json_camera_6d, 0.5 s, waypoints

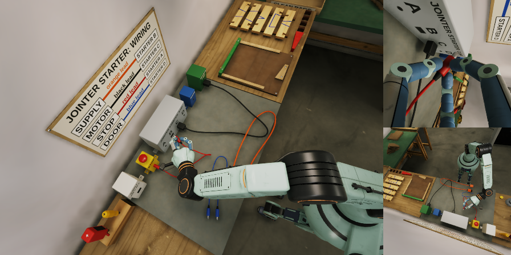R -60 61 795, -25 -58 78, 28 -81 -51, 14, tips 0 -16 146, 11 7 145, -14 8 146. Base. Camera 908, -11 -41 -91
{"arm": {"position": [-0.060, 0.061, 0.795], "rotation": [-0.926, -0.095, -0.365, 0.284, -0.813, -0.509], "gripper": 0.014, "thumb": [0.000, -0.016, 0.146], "index": [0.011, 0.007, 0.145], "middle": [-0.014, 0.008, 0.146]}, "base": [0.000, 0.000, 0.000]}

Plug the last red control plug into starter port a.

{"arm": {"position": [-0.138, 0.105, 0.773], "rotation": [-0.895, 0.276, -0.350, -0.019, -0.808, -0.589], "gripper": 0.010, "thumb": [0.000, -0.014, 0.145], "index": [0.011, 0.007, 0.145], "middle": [-0.012, 0.005, 0.145]}, "base": [0.000, 0.000, 0.000]}
